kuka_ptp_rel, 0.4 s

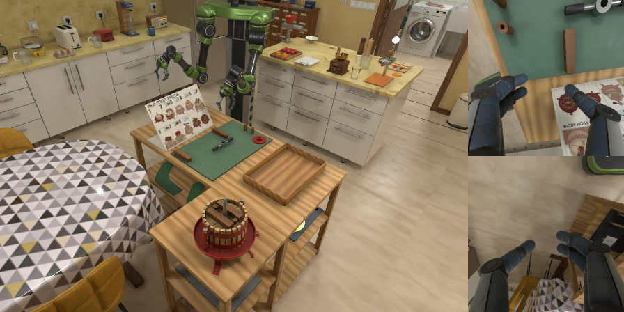R joints 27 5 137 -35 -103 -141, 398 -458 894, 14 -11 -98, -10 99 -12, 33, tips 0 -26 145, 12 25 146, -12 24 146. L joints 8 32 103 23 -97 154, 650 258 929, 5 -1 -100, 88 -47 5, 59, tips 0 39 145, 12 -37 147, -12 -37 146. Torso joints 490. Base. Camera 2181 1067 1844, -72 -35 -60, -45 89 2

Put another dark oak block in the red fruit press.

R: PTP_REL {A1 0.04, A2 -0.03, A3 0.06, A4 0.04, A5 0.00, A6 -0.02}
R: GRIP(33.2)
L: PTP_REL {A1 0.05, A2 5.71, A3 -18.81, A4 -5.40, A5 12.74, A6 3.08}
L: GRIP(59.1)
